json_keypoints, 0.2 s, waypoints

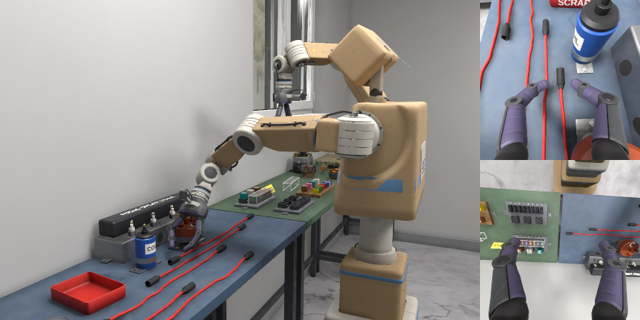R 375 -166 341, 0 0 -100, 0 100 0, 126, tips 0 -74 146, 0 74 147. L 490 359 44, 2 67 -74, 100 -2 0, 34, tips 0 25 146, 0 -26 147. Base. Camera -181 1325 465, 44 -89 -15, -90 -44 0
{"right": {"points": [374.7, -165.6, 461.1, 374.6, -238.6, 341.1, 374.5, -92.5, 341.1], "thumb": [0.0, -74.4, 146.1], "index": [0.0, 73.6, 146.7]}, "left": {"points": [487.7, 278.4, 132.9, 516.9, 358.2, 44.0, 462.7, 359.5, 43.9], "thumb": [0.0, 25.3, 146.0], "index": [0.0, -25.6, 146.5]}, "base": [0.0, 0.0, 0.000]}

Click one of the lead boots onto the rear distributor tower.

{"right": {"points": [374.8, -165.6, 461.0, 374.8, -238.7, 341.0, 374.7, -92.6, 341.0]}, "left": {"points": [491.7, 286.0, 111.6, 517.3, 367.0, 23.7, 470.6, 368.1, 23.5], "thumb": [0.0, 21.9, 146.1], "index": [0.0, -21.8, 146.5]}, "base": [0.1, -0.1, 0.000]}
